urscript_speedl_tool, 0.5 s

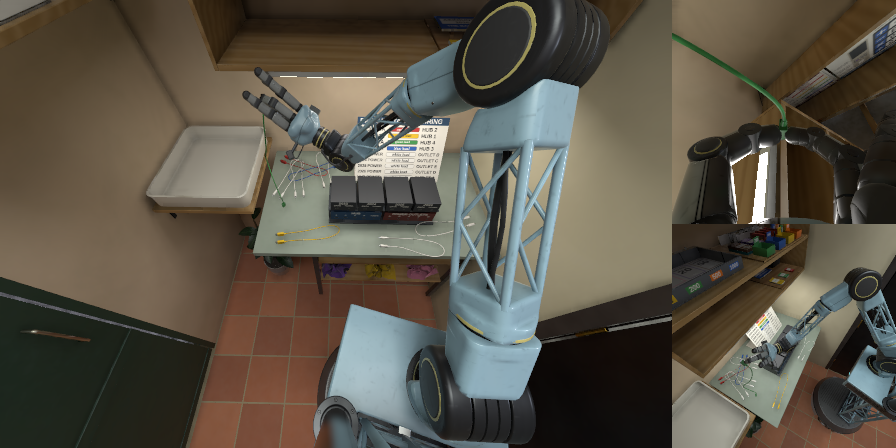R -207 375 667, -86 -35 37, 3 -76 -65, 3, tips 0 -15 157, 30 124 157, 0 11 159, -30 121 160. Base. Camera 895, 0 83 55, 100 0 0

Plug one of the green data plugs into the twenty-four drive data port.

speedl(in_tool([0.000, -0.001, -0.001, 0.00, 0.00, 0.00]), a=5)
rq_move(255)
set_thumb([0.000, 0.000, 0.000])
set_index([0.000, 0.000, 0.000])
set_middle([0.000, 0.000, 0.000])
set_ring([0.000, 0.000, 0.000])
set_base([0.000, 0.000, 0.000])
